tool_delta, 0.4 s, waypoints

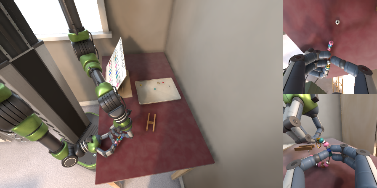R -114 682 227, 99 -13 -9, -9 2 -100, 4, tips 0 -11 128, 12 9 131, -12 11 130. L -89 663 269, -16 98 -9, 90 11 -43, 2, tips 0 10 129, 12 -7 130, -12 -11 131. Base. Camera 732, 2 77 64, 100 -2 0

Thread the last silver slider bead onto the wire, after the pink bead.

R499497499500500500496t500503499i500499498m500493495 L503496501499499493498t500498499i500500501m500504498 B500500499
